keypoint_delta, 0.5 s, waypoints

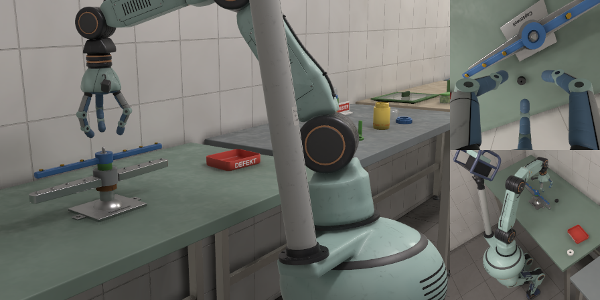R -299 238 1286, -1 100 1, -99 -1 17, 62, tips 0 -39 146, 34 19 146, -34 19 147. Base. Camera 415, -1 22 97, 100 2 0

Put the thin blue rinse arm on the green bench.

R513524429486500457513500538t500500500i501501500m500500500 B500500500
